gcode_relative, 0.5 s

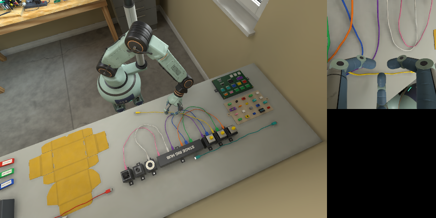R 341 244 78, 26 -54 -80, -67 -70 26, 25, tips 0 -21 133, 18 10 132, -18 11 132. Base. Camera 742 89 1019, -42 13 -90, 38 92 -4

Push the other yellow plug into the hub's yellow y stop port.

G91 G1 X-57.8 Y-70.9 Z-5.4 A-0.3 B1.2 C-19.3 S25.6
